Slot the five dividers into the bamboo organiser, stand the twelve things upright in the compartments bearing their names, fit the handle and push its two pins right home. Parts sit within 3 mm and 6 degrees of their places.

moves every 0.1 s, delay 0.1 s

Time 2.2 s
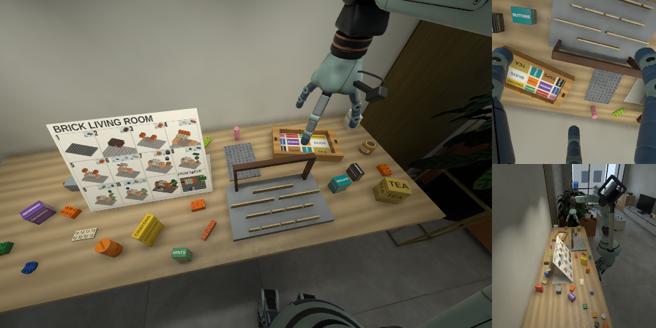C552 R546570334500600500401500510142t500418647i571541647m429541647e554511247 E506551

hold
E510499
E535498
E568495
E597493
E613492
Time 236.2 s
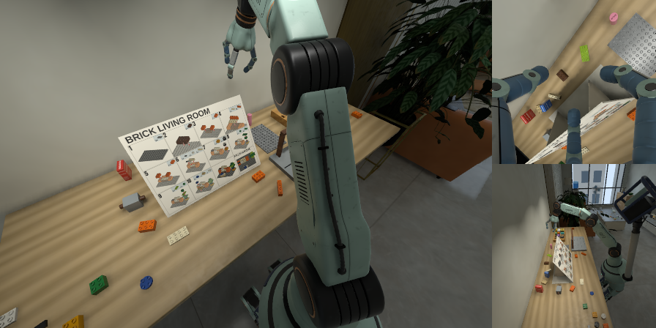C549 R488565416474592528566539436068t500459647i536521646m464521646e526532318 E464549

R456506467499484500500t500512498i487492497m513493497
R457507468499484501500t500497501i505503502m495503502
R457507468499484501500
R457506468500484500500
R456507468500484500500
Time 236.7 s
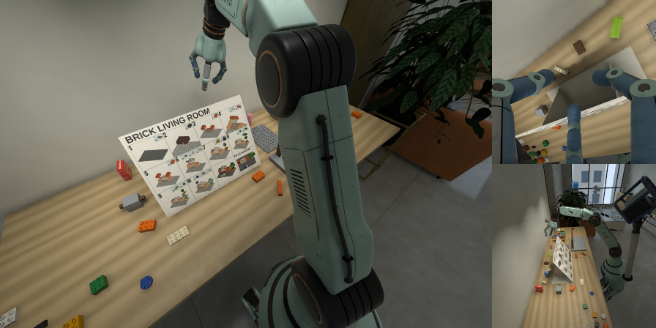C549 R464568398467593518582538458056t500463646i531518646m469518646e519527308 E464549

R455508468499484500500
R455509472499484500500
R454511475499483500500
R453515479499483501500
R451518483499484501500
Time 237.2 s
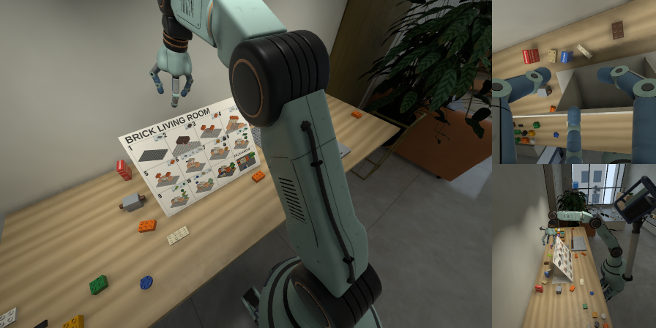C549 R439573381464593507592537485062t500461646i534519647m466520647e510529306 E464549

R452523488499484500500
R456529491500484500500
R465538494500488501500
R475545496500493501500
R486551497
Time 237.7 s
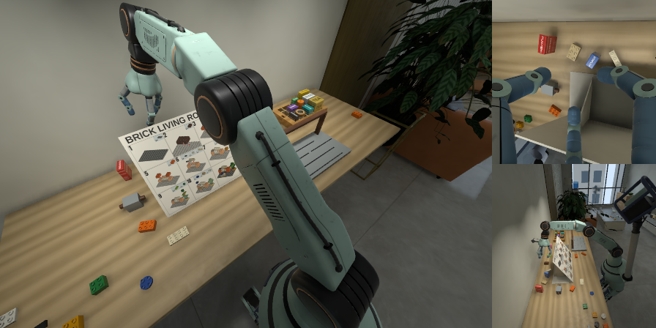C549 R415588374464593495592537512062t500461647i534519647m466520647e496543313 E464549

R496553499
R500553500
R501552500
R500540500500500500500
R500528501
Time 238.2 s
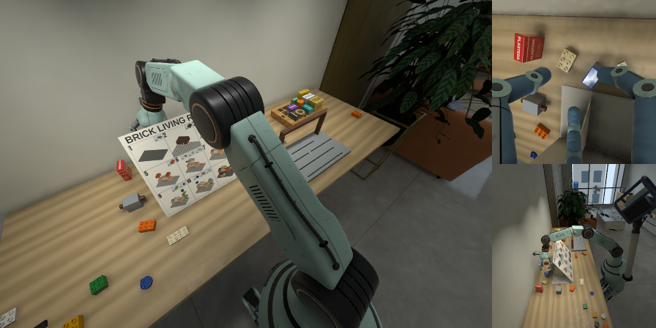C549 R411617373463593494592537514062t500461647i534519647m466520647e493546314 E464549

R501514500
R501504500
hold
hold
hold
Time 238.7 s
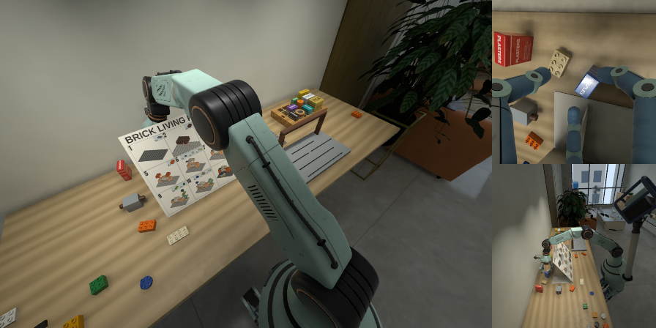C549 R411624373463593494592537514062t500461647i534519647m466520647e492547315 E464549

hold
R499500499
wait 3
R500499500
hold
R500499500
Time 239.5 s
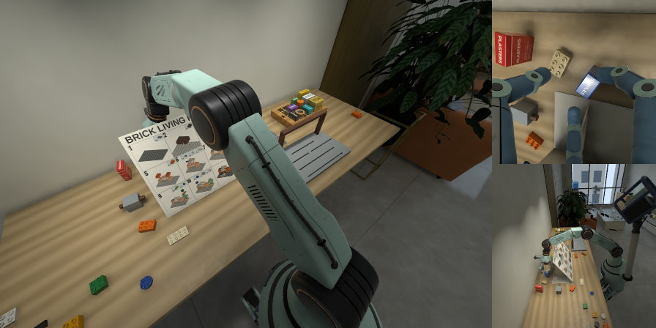C549 R411624373463593494592537514062t500461647i534519647m466520647e492547315 E464549

hold
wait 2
R500508500
R500516500
R500518500
R500516500
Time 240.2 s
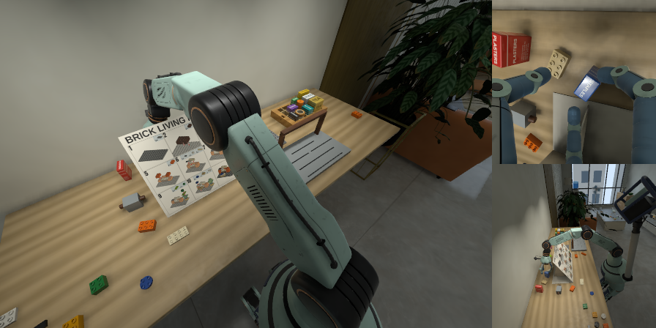C549 R411627373464593494592537514062t500461647i534519647m466520647e492548315 E464549

R500509500
hold
hold
Rt500506500i494497500m506497500
Rt500512500i489494500m511494500
Rt500503500i498499499m502499499
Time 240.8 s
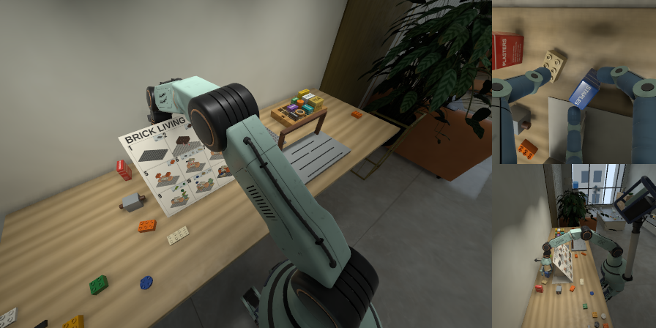C549 R411632373463593494592537514060t500462647i533519647m467519647e491549316 E464549

Rt500504499i494497498m506496498
Rt500503499i495497498m506496498
Rt500505499
hold
hold
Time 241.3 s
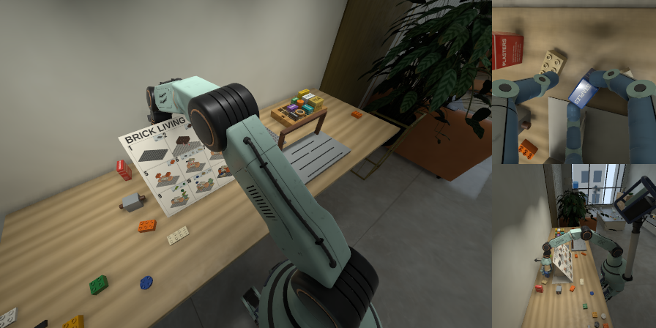C549 R411632373464593494592537514042t500472646i526514646m475514646e491549316 E464549

Rm504499499
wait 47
R500487500
R500472500
R500458500
R501450499
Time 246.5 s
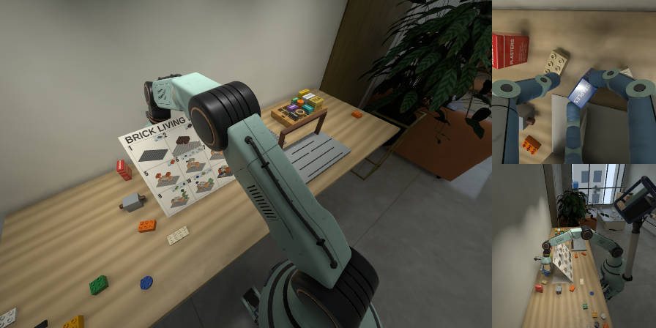C549 R411626373463593495592537514040t500473645i526514646m475513646e492548315 E464549

R501446499
R502446498
R503447497
R506446495
R509446492
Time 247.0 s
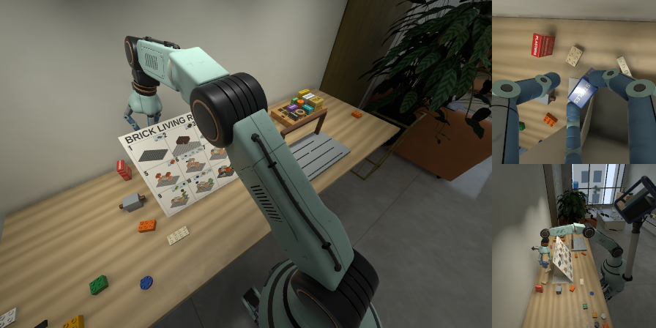C549 R412597372463593495592537514040t500473645i526514646m475513646e494543312 E464549

R512447490
R515448487
R517450485
R519452483
R522455482
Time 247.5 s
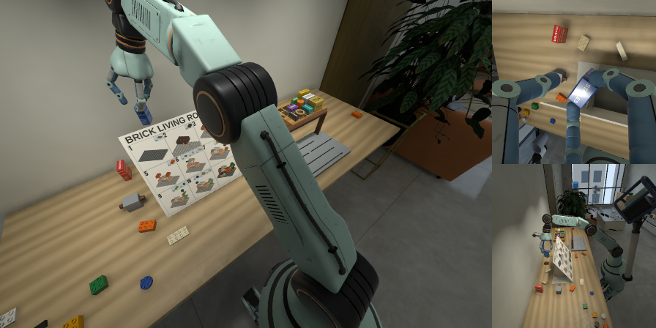C549 R419568366463593495592537514040t500473645i526514646m475513646e498538309 E464549

R524456480
R524461479
R521472482
R517486486
R510502492
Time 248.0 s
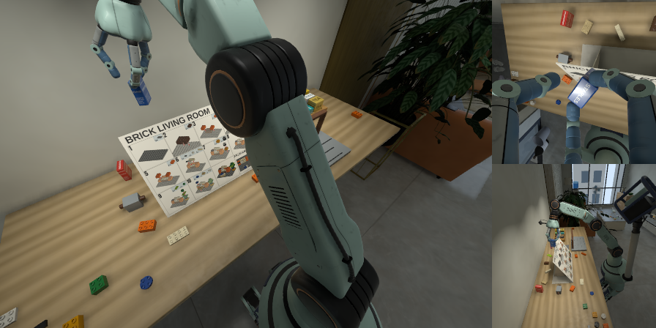C549 R431546356463593495592537514040t500473645i526514646m475513646e505529302 E464549

R504513496
R501511498
R501504499
hold
hold
